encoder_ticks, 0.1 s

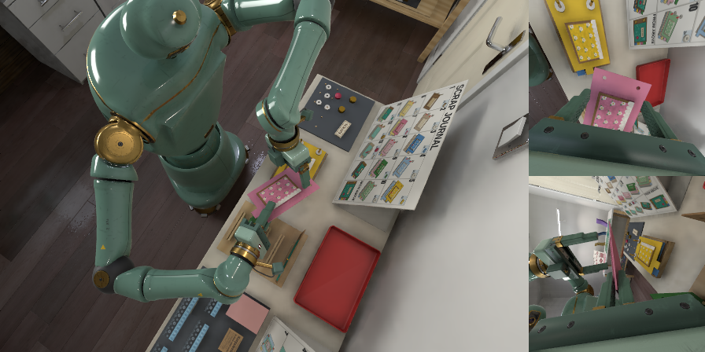R joints 70 62 -50 101 -54 74 155, 517 -176 195, -2 98 -21, 39 -18 -90, 7. L joints 138 5 -101 93 -103 85 -51, 522 -69 221, 34 -14 -93, 86 -36 37, 89. Torso joints 187. Base. Camera 577 -313 920, -16 27 -95, 87 50 0
2848,2751,1476,3194,1430,2893,3810,7,3613,2109,904,3102,877,3020,1469,89,187,0,0,2048

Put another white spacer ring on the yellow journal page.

2848,2751,1476,3195,1430,2892,3812,0,3612,2077,916,3117,850,2991,1511,89,187,0,0,2048
